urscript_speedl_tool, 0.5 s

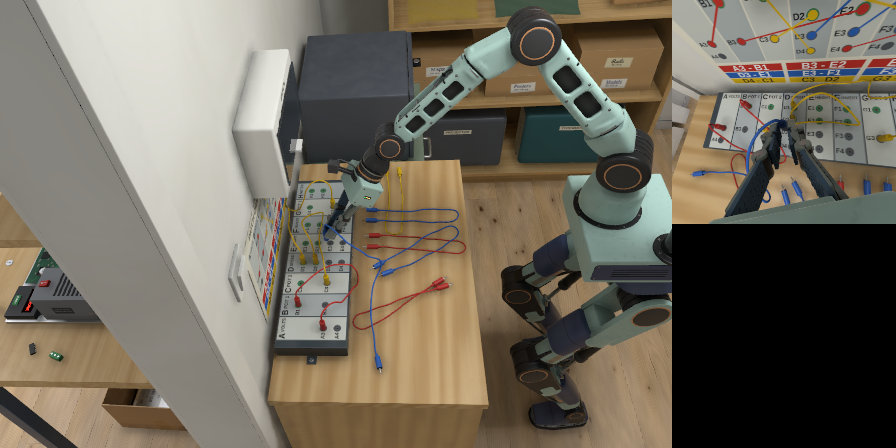R -116 1069 908, -55 82 -16, -25 2 97, 12. Base. Camera 2005, -7 75 65, 100 10 0

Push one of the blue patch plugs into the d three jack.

speedl(in_tool([-0.075, 0.004, 0.111, 0.00, 0.00, 0.01]), a=5)
rq_move(255)
set_base([0.000, 0.000, 0.000])
